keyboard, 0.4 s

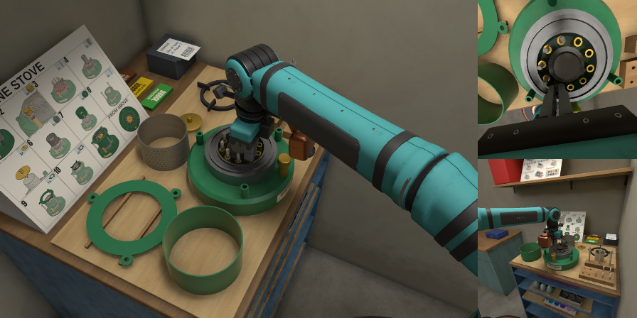R 27 694 620, 0 100 0, 44 0 90, 6. Camera 827, 0 75 66, 100 0 0

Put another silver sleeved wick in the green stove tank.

> z11
